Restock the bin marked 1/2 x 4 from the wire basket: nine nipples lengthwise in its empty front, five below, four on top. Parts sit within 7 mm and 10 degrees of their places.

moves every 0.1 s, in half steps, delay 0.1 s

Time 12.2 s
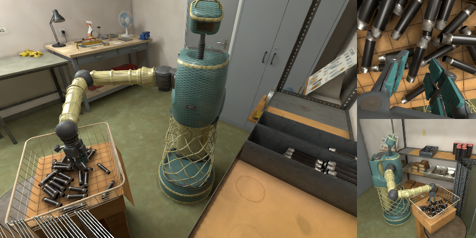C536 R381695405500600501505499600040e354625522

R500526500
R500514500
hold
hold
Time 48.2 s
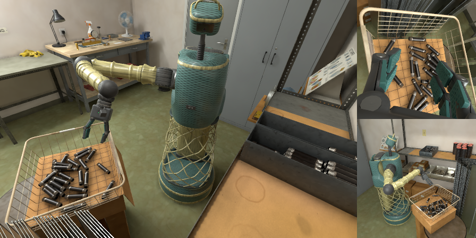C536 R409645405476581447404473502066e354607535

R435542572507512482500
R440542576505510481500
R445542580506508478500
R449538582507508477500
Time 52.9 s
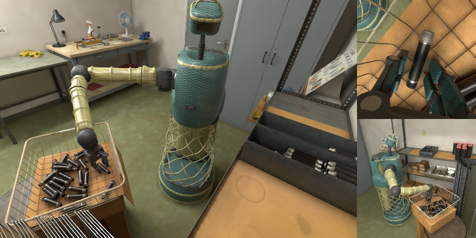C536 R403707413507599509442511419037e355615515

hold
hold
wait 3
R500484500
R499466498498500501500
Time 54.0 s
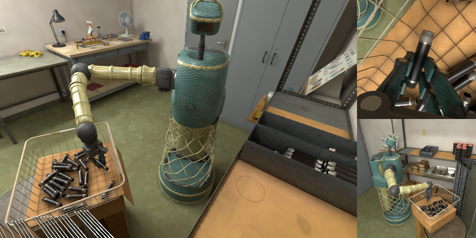C536 R402698412504600504442506419021e355612519

R504408495470500520500
R509404488467500520500
R518404484469500519500
R529406475471500517500
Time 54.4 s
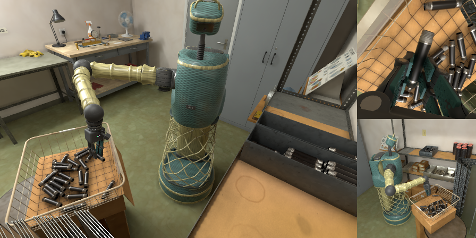C536 R403678411490598483442480421021e354610529

R545416460471500512500
R560426450475498507500
R569434445477498503500
R572440445478498501500e510472440
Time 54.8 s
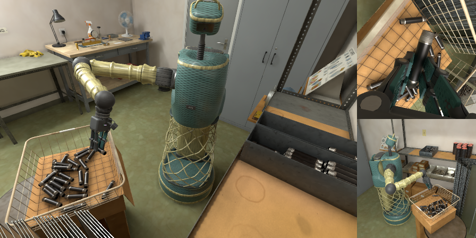C536 R410659405479590462446457428021e355604525

R577442449482498499500e512474436
R579442452482498496500
R583442457484498495500
R587442462486498495500
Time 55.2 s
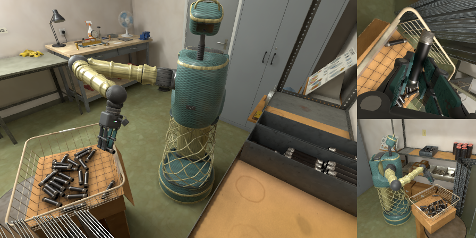C536 R428644392480583448447446435021e358597510

R589446468490496493500
R589446472491496492500e526466438
R591444481493496490500e528468438
R595448486497496490500e531464439
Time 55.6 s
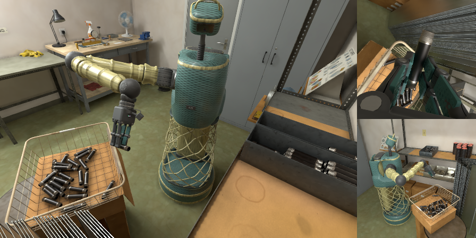C536 R448631385485579440445443439021e363588496

R595448486499496488500
R595448486499498488500
R593446484496498488500
R593448480497496490500e542468440
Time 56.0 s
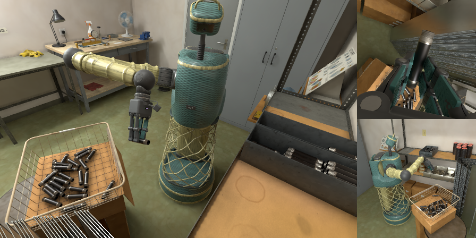C536 R469620382493579439442447438021e371579482

R593448477499496488500
R592448475499496488500
R592446475497496490500
R592446475497496490500
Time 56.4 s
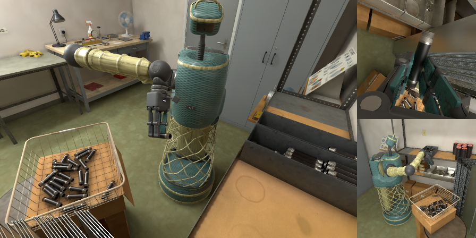C536 R489609377501578438439451437021e382571469

R591446471499496488500e554474446
R589448468499498488500e556478445
R589452465499498488500e562478446
R592454465500498490500
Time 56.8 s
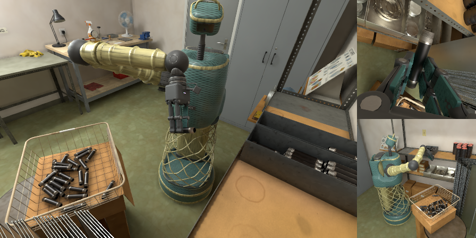C536 R509597371509578438437456436021e395564457

R595458466504496492500
R596464464507496492500
R596470464510498493500e580488444
R598474463511498492500
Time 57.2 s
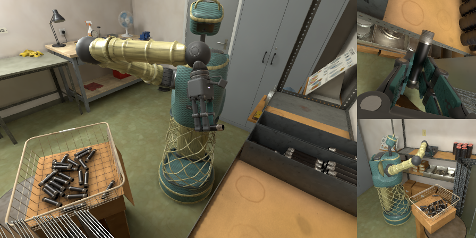C536 R530588363515579441436462433021e412558445

R598478463512498493500
R595480466512498493500
R585482470512496493500
R571486474511498494500
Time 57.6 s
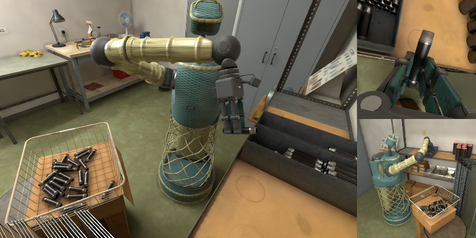C536 R551583355519584450435473429021e432556433

R549492482508498497500
R533494490504498499500
R514496495502500499500
hold
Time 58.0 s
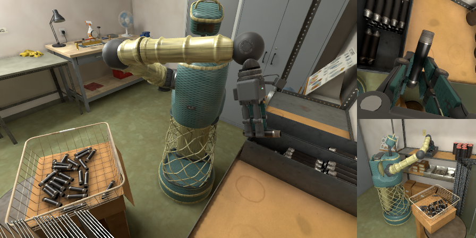C536 R563581350522587456436479426021e444556428

hold
hold
hold
hold
hold
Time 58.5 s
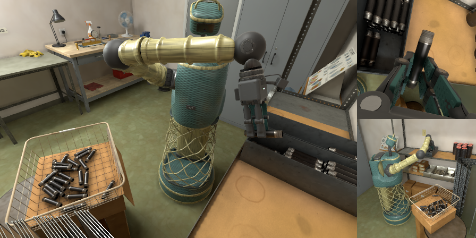C536 R563581350523587456435480426021e444556427

R500500503
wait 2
R500498500
hold
R504500502501500502500
R510504507505500506500
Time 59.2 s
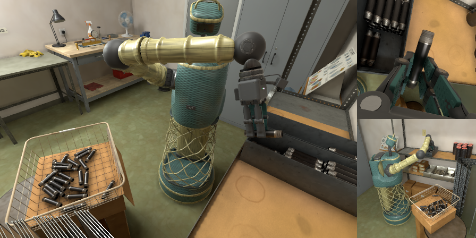C536 R563581350523587456435480426021e444556427

R520508513510500513500
R531510517516500518500
R537514519520498523500
R541516524523498527500
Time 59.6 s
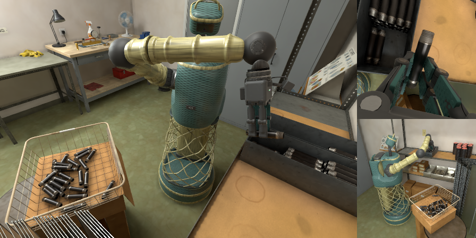C536 R567583353515592463437480425021e452554426

R542526526523500530500
R541538521521500531500
R530556513515500526500
R512576499505500516500e530528480
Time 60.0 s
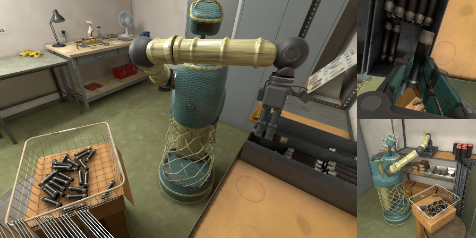C536 R576589358494598480442480421021e473551423

R496580491496500508500e498532481
R489570488495500504500
R492554493496500501500
R498538497
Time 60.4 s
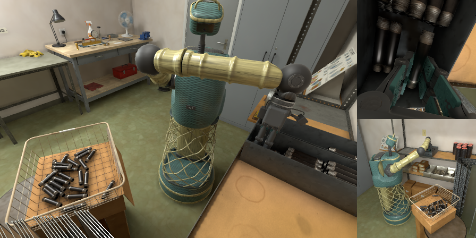C536 R576606356486597480444476421021e476557420

R500528500498500501500
R500522500
R501516502500500500510
R501508502500500500505
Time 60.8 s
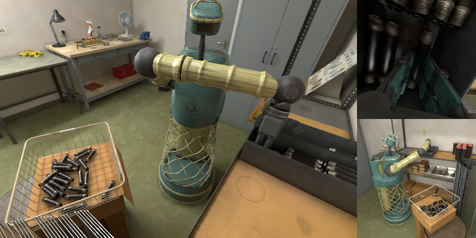C536 R576613356485597479444474421021e475560418

hold
hold
hold
hold
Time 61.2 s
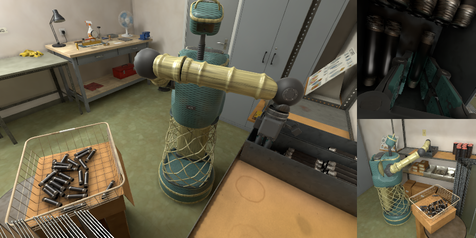C536 R576614356485597479444474421026e475560418

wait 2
R501484502
R502466503
R504444509503500498500
R506426511506500495500
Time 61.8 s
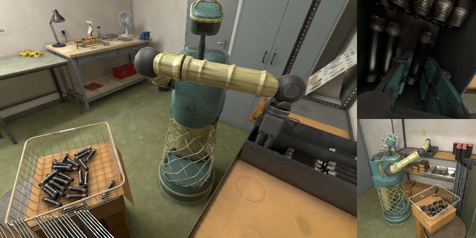C536 R576610356485597479444474421026e476558419

R502410513509500488500
R495406516509498483500
R479422516507498472500
R461444515502500466500
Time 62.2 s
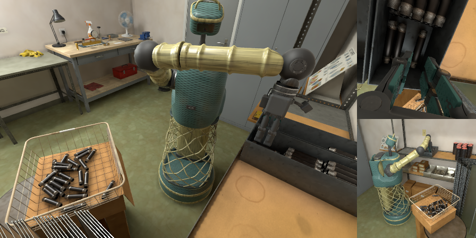C536 R577592359493599485443483420026e474553422

R441466518493502468500
R428480525484506472540
R423496531474510479500e365510537
R420510533470514487500e372508547
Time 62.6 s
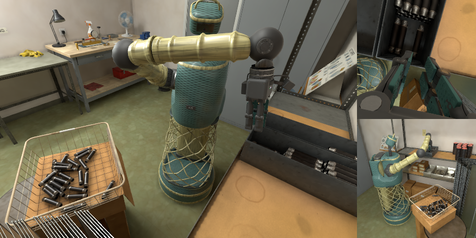C536 R565583363516597479439493421028e450555426

R413522531470516490500
R407524530471518492500
R403526531475518494500
R405530530479518496500
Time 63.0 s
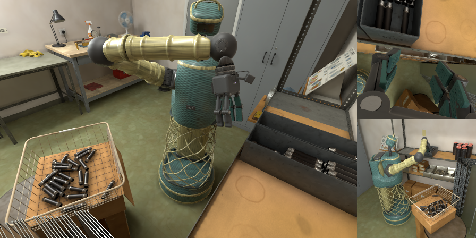C536 R546587370520587455429481432066e423556438

R405536527483518498500e412520557
R404538523487516500500e417528553
R405540520492516499500e423530554
R403542518494518499500e433528554
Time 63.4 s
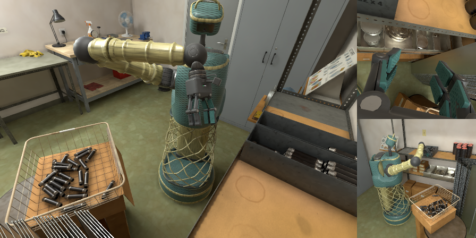C536 R525594376515579441420474445066e403560451

R405544517498518501500e439530552
R407546516502516503500e442532549
R407546516502516503500e444532552
R404544516502516503500e447532556
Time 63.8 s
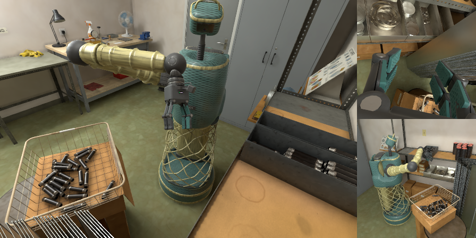C536 R506603380509577437414474455066e388567463

R405542517502516503500e448534557
R405544517502516503500e449536559
R405544517501516502500e453538561
R403542518501516502500e456538564
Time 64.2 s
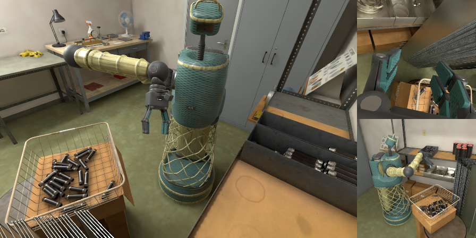C536 R482614384499578438410473467066e376575476

R405540520501516504500e457540563
R405540520501516504500
R405540517502516503500
R405540520502516503500
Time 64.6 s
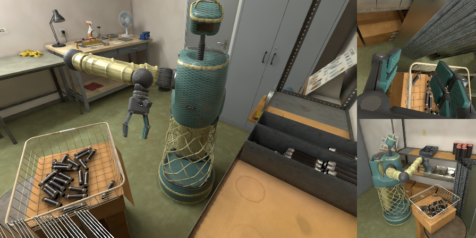C536 R460623388490578438407471478066e366584491

R405540520501516504500
R403540521501514504500
R404538523501514504500e475546569
R405538527501516502500
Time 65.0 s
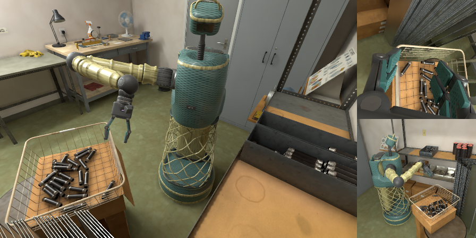C536 R439632392482578441406469488066e359593507

R410540533502514499500
R413540541503514498500
R416540549505514494500
R420542553506512491500
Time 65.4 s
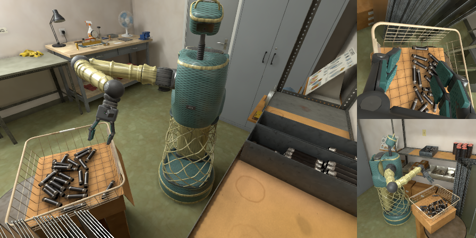C536 R418641399476579444405470498066e355603524

R425542560506512488500
R430542566506512485500
R436540571504510482500
R441542575505510481500
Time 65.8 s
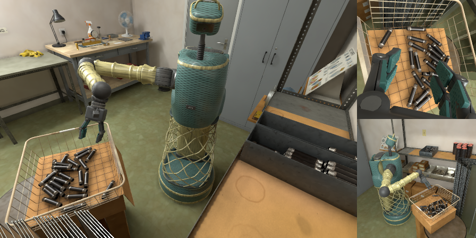C536 R401651412479584450402479506066e355613546

R445540580507510477500
R452538579507508477500
R462534572506506478500
R472528562505504481500
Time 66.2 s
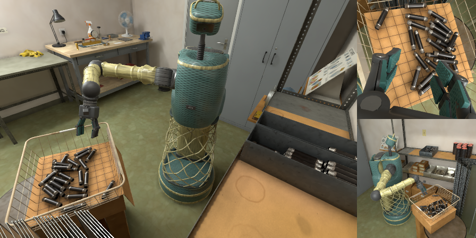C536 R388660429491588454401496512066e359624570

R480518546505504486500
R486512528504502492500
R494506512e504498512
R500502503502500499500
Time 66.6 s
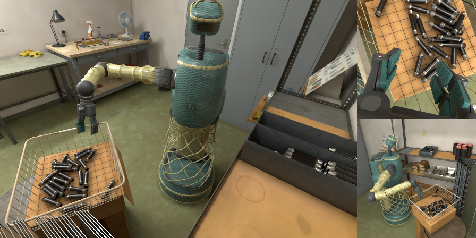C536 R383664440500590457401506514066e364630582

hold
hold
R502506496504502502464
R501518492509502506500
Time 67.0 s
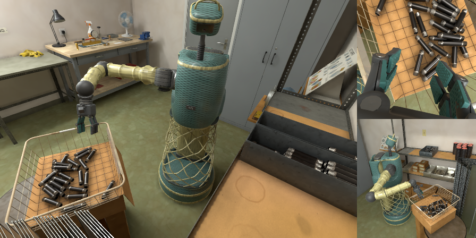C536 R383665440500590457401507514066e364629583

R501530484517500509500
R499540478523500510500
R498550474530502513500
R497558472534504515500
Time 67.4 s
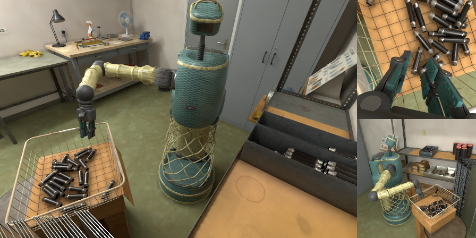C536 R383670438496594466401501515030e360625573

R497566472535502516500
R499574476532502516500
R499582486527502512500
R498588494520502510500
